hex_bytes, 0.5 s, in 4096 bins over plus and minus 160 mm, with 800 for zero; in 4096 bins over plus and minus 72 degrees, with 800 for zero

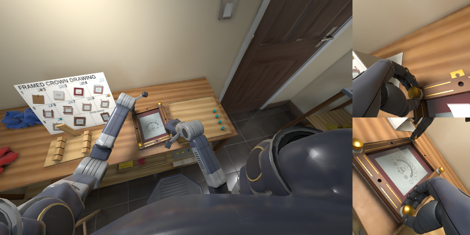R -24 613 280, 0 100 0, -66 0 75, 15, tips 14 31 125, 24 61 125, 5 62 125, -10 41 59, -21 40 53. L -280 613 441, 0 100 0, 61 0 -79, 16, tips 13 -31 124, 25 -62 125, 7 -63 126, -10 -41 60, -21 -40 55. Base. Head -13 57. Camera 1467, 0 84 54, 100 0 0

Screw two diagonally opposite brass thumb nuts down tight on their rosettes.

801803835800800800FDE8008008008008008008008008007F58157E97FC80D7EE8067FD82E800800800FE88008008008008008008008008008027EC7E17F97F57DD800800800800800
